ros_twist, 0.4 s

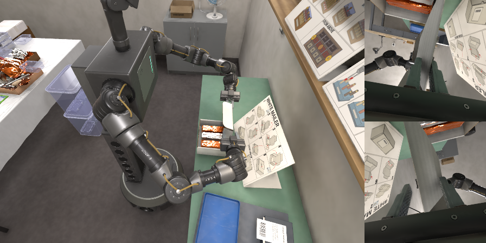R 552 -93 183, -3 95 -31, -100 -3 0, 53. L 554 75 184, -2 -95 -31, 100 -2 1, 15. Base. Camera 399 -720 978, -10 65 -75, 99 12 -2

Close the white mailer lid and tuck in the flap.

right_twist: {linear: {x: -0.001, y: 0.000, z: 0.001}, angular: {x: 0.01, y: -0.01, z: -0.01}}
right_gripper: {position: 0.014}
left_twist: {linear: {x: 0.000, y: -0.002, z: 0.001}, angular: {x: -0.01, y: 0.01, z: 0.01}}
left_gripper: {position: 0.012}
cmd_vel: {linear: {x: 0.000, y: 0.000}, angular: {z: 0.000}}
